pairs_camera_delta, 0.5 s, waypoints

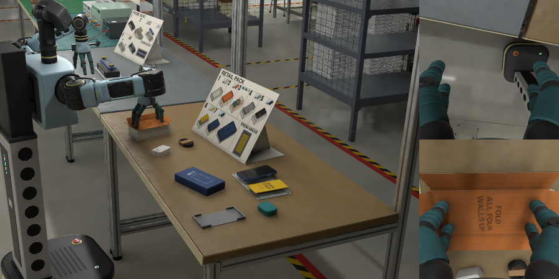R -267 -81 2577, -5 91 41, 83 -19 52, 105, tips 18 -60 131, 19 61 131, -19 61 131, -19 -61 131. L -597 -336 2830, -1 93 38, 54 32 -78, 112, tips 19 66 131, 19 -66 131, -19 -66 131, -19 66 131. Base. Camera 962, 1 -93 -38

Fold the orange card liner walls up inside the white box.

R: position x=+2 y=+8 z=+1 rotation rx=+3.7 ry=-2.9 rz=+7.4 grip=-1 thumb thumb_x=+0 thumb_y=+0 thumb_z=+0 index index_x=+0 index_y=-1 index_z=+0 middle middle_x=+0 middle_y=-1 middle_z=+1 ring ring_x=+0 ring_y=+1 ring_z=+1 | L: position x=+2 y=+0 z=+0 rotation rx=+0.1 ry=+0.0 rz=+0.1 | base forward=+0 left=+0 turn_left=+0.0
